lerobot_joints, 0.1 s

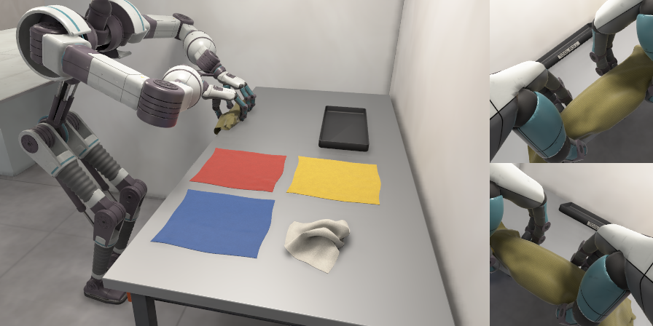R joints 106 22 -100 127 17 -86 104, 582 156 873, 24 21 -95, 95 15 27, 57, tips 21 19 153, 30 96 155, 6 96 155. L joints 79 82 -72 138 21 -48 70, 584 275 873, 26 -8 -96, -94 19 -27, 58, tips 21 -19 154, 30 -97 155, 6 -97 155. Torso joints 404. Base. Camera 1013 -1356 1435, -22 87 -44, 97 24 0
{"right_j1.pos": 105.8, "right_j2.pos": 22.2, "right_j3.pos": -99.8, "right_j4.pos": 127.4, "right_j5.pos": 16.8, "right_j6.pos": -86.2, "right_j7.pos": 103.8, "right_grip.pos": 48, "right_thumb_x.pos": 21.0, "right_thumb_y.pos": 18.9, "right_thumb_z.pos": 152.9, "right_index_x.pos": 29.8, "right_index_y.pos": 96.4, "right_index_z.pos": 154.7, "right_middle_x.pos": 5.6, "right_middle_y.pos": 96.1, "right_middle_z.pos": 154.5, "left_j1.pos": 79.1, "left_j2.pos": 82.3, "left_j3.pos": -71.9, "left_j4.pos": 138.4, "left_j5.pos": 21.4, "left_j6.pos": -47.7, "left_j7.pos": 69.7, "left_grip.pos": 49, "left_thumb_x.pos": 21.2, "left_thumb_y.pos": -19.0, "left_thumb_z.pos": 153.7, "left_index_x.pos": 29.7, "left_index_y.pos": -97.2, "left_index_z.pos": 154.8, "left_middle_x.pos": 5.7, "left_middle_y.pos": -97.3, "left_middle_z.pos": 154.7, "t1.pos": 404.4, "forward.pos": 0.0, "left.pos": 0.0, "turn_left.pos": 0.0}

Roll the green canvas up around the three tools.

{"right_j1.pos": 105.2, "right_j2.pos": 22.0, "right_j3.pos": -101.1, "right_j4.pos": 128.1, "right_j5.pos": 12.5, "right_j6.pos": -87.4, "right_j7.pos": 104.5, "right_grip.pos": 45, "right_thumb_x.pos": 20.3, "right_thumb_y.pos": 20.1, "right_thumb_z.pos": 153.0, "right_index_x.pos": 29.8, "right_index_y.pos": 93.4, "right_index_z.pos": 154.7, "right_middle_x.pos": 5.6, "right_middle_y.pos": 95.1, "right_middle_z.pos": 154.5, "left_j1.pos": 76.9, "left_j2.pos": 83.2, "left_j3.pos": -72.2, "left_j4.pos": 139.3, "left_j5.pos": 14.2, "left_j6.pos": -46.4, "left_j7.pos": 74.2, "left_grip.pos": 48, "left_thumb_x.pos": 21.2, "left_thumb_y.pos": -20.1, "left_thumb_z.pos": 153.7, "left_index_x.pos": 30.2, "left_index_y.pos": -96.9, "left_index_z.pos": 154.8, "left_middle_x.pos": 5.7, "left_middle_y.pos": -96.3, "left_middle_z.pos": 154.7, "t1.pos": 404.4, "forward.pos": 0.0, "left.pos": 0.2, "turn_left.pos": 0.0}
